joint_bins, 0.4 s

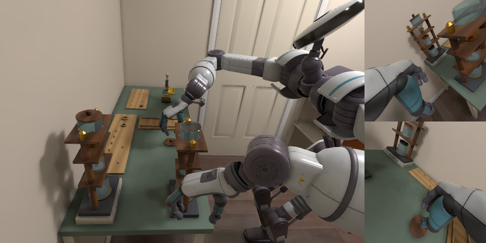R joints 114 52 -94 122 47 -68 68, 689 -115 85, 1 0 -100, 98 21 0, 25, tips 21 35 153, 34 81 154, 9 81 154. L joints 106 89 -72 116 82 -57 15, 645 470 196, 1 1 -100, -97 25 0, 66, tips 21 -15 154, 34 -101 155, 9 -101 154. Torso joints 383. Base. Camera 745 845 679, -10 -87 -49, -99 7 8

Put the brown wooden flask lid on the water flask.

120 134 124 128 118 136 128 54 128 128 128 128 128 128 128 128 128 128 128 128 128 128 128 128 142 128 128 128 128 128 128 128 128 128 128 128 128 128
